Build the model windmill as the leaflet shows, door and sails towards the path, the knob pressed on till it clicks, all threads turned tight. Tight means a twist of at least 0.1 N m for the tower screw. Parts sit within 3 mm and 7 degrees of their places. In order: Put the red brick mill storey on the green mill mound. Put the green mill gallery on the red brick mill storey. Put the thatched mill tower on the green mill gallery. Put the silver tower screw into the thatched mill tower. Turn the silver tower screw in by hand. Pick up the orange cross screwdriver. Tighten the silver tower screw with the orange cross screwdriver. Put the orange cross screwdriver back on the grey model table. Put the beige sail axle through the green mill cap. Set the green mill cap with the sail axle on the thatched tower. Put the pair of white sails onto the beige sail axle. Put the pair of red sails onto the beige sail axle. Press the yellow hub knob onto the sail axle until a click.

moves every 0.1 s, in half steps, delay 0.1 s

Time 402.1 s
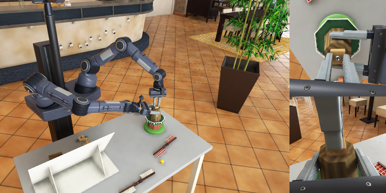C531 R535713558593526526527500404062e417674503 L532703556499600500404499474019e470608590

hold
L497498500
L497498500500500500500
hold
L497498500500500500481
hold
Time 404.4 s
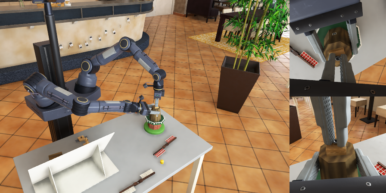C531 R535713558593526526527500404062e417674503 L532703556500600501518499598009e476611601

L497496497499614499500e514518522
L496496499499614499500
L496496499500610500500
L496496499500612500500
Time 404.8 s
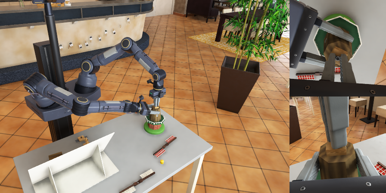C531 R535713558593526526527500404062e417674503 L532703556500600501585500553009e478614606

L496496499500614500500
L496496499500612500500
L496496499500610500500
L496496499500612500500
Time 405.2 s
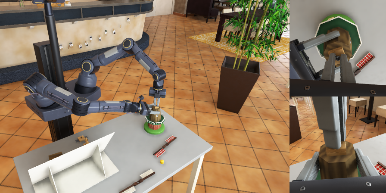C531 R535713558593526526527500404062e417674503 L531703556500600501596500473009e480616609

L496496499499614501500e513522518
L496496499499612501500
L497496500500614500500
L497496500499612499500
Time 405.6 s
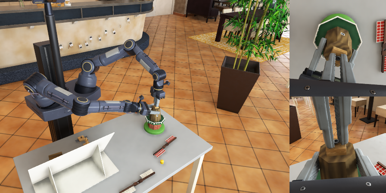C531 R535713558593526526527500404062e417674503 L531703556500600501545501411009e482619612

L497496500499614499500
L497496500500590500500
L497496500500544500500
hold
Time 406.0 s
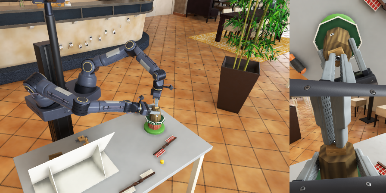C531 R535713558593526526527500404062e417674503 L531703556500600501476501403009e483622615

hold
hold
hold
L496494499
hold
hold
L496494499500500500510
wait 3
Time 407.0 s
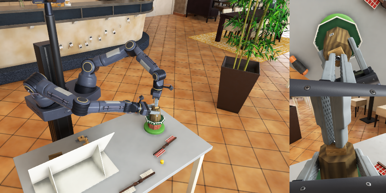C531 R535713558593526526527500404062e417674503 L531703556500600501475501403009e483622615

hold
hold
L497498503500476500500
L499498501500432500500e499498493
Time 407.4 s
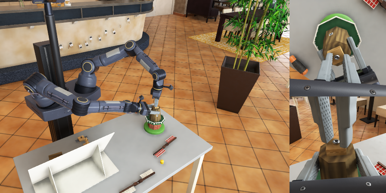C531 R535713558593526526527500404062e417674503 L531703556500600501477500403019e483622615

L497498500500400500500
L497498500500390500500
L496496499500388500500
L497498500500388500500e496492484
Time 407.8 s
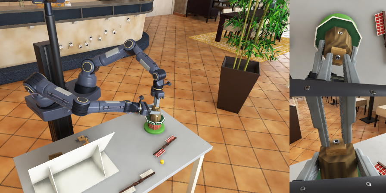C531 R535713558593526526527500404062e417674503 L531703556500600500547500412019e482620613

L499498499500390500500
L499498499500390500500
L496496499500390500500
L497498500500390500500
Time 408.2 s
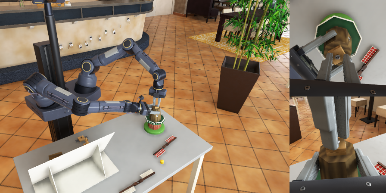C531 R535713558593526526527500404062e417674503 L531703556500600500597500476019e480617610

L497498500500388500500e496494484
L497498500500388500500
L499498501500388500500
L497498500500390500500
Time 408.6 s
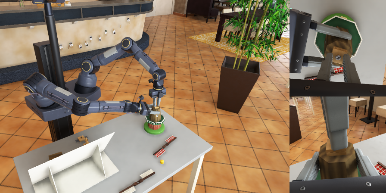C531 R535713558593526526527500404062e417674503 L532703556500600500583500555019e478614606

L497498500500386500500
L497496500500388500500
L499496501500390500500
L499498501500388500500
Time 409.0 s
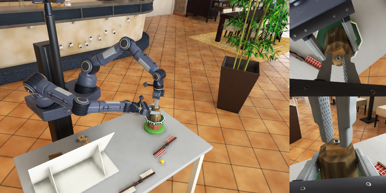C531 R535713558593526526527500404062e417674503 L532703556500600500514500599019e476611602

L496498501500390500500e494496483
L494498500500388500500
L496498501500388500500
L497498500500386500500
